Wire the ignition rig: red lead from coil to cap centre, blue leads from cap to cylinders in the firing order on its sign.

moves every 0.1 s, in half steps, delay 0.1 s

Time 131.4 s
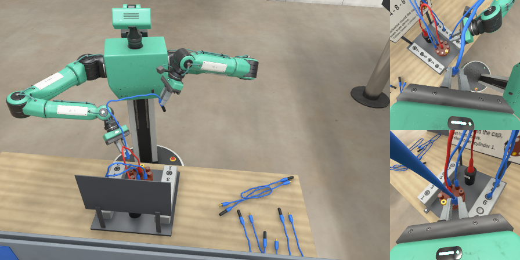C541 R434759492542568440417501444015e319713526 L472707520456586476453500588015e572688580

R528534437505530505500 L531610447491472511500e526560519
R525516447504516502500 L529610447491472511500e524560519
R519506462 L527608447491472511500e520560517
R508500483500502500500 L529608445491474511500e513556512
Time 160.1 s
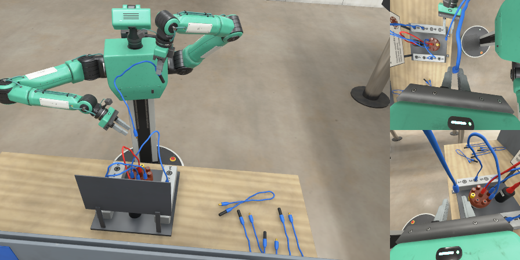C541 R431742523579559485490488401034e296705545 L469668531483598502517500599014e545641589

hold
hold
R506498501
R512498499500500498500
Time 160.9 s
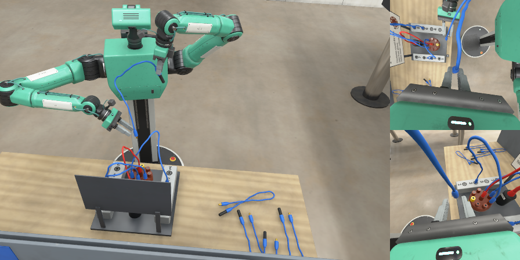C541 R436742522580558485490488401034e299706541 L469669531483598502517500599014e545641589

R523498497
R516498498e518496486
hold
R504500502
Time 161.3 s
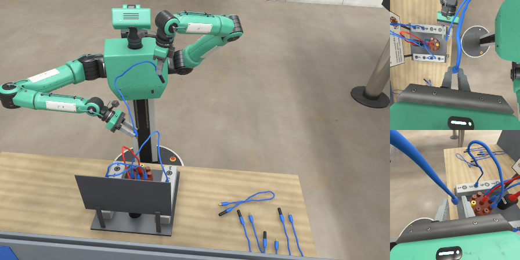C541 R440742520581556485490488401034e303706537 L469668531483598502517500599015e545641589

hold
hold
hold
R500498502500500500466
hold
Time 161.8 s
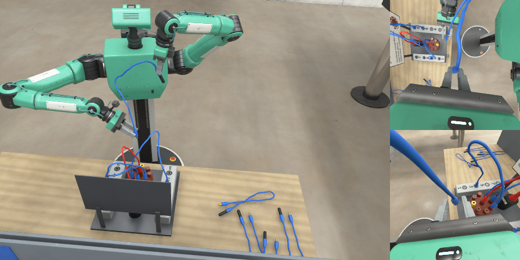C541 R440743520581556485490488401030e304706537 L469669531483598503517500599015e546641589

hold
hold
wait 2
R480500483502512502500 L503518488500494502500
R458504463503526504500 L506542470501486506500
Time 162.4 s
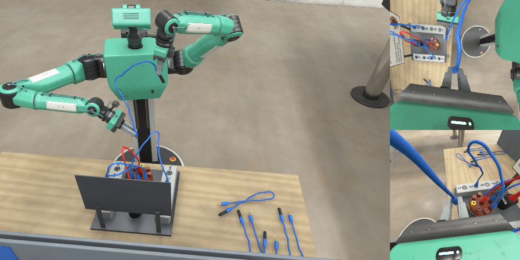C541 R440743520581556485490488401015e303706537 L469669531483598503517500599015e546641589

R444516445505542507500 L508570447501476510500e517528478
R443528437509554509500 L512588431501468512500e519534476
R461542443511560509500 L515598425501466512500e519540472
R482554451513560510500 L517600425498466514500e518542470
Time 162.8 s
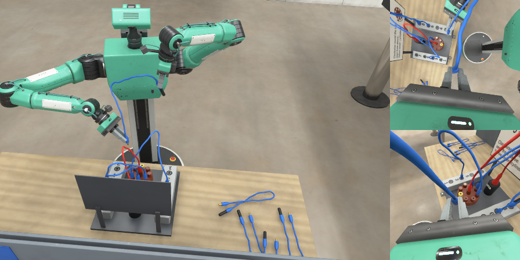C541 R428747508569562463459492409015e300709541 L471685519476597500498500600015e550648584

R505562454513560506500 L517600425496464514500e518542470
R522562450514556504500 L517598425496464514500e514542469
R535550446510544501500 L515596423494466513500e508542467
R541534444508530501500 L515598423495466511500e506544464
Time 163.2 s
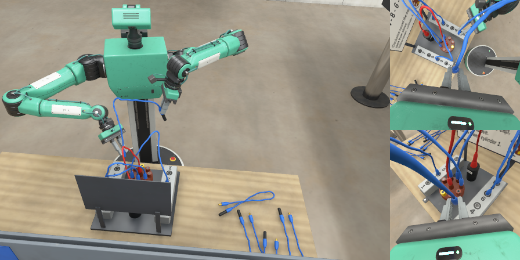C541 R430760497548569446426498433015e313716530 L474706503468594492474500596015e553656578

R536518454504516500500 L515598423495464511500e502544464
R526506467502508500500 L515598423493464511500e498542464
R512500485 L513596423491464511500e495544461
L513594423491466511500e489544458
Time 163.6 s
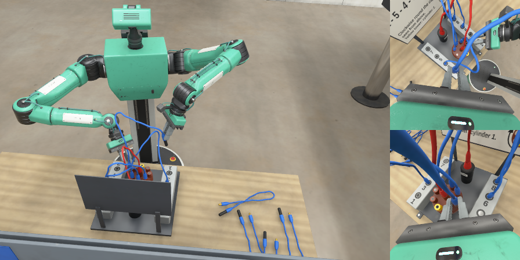C541 R436764488541571443419500441015e321718525 L477725488464591481453500588015e553663572

L516598421491464511500e485546456
L517598422491464509500e479546453
L516594421491466509500e473546452
L513590423491468509500e476562451
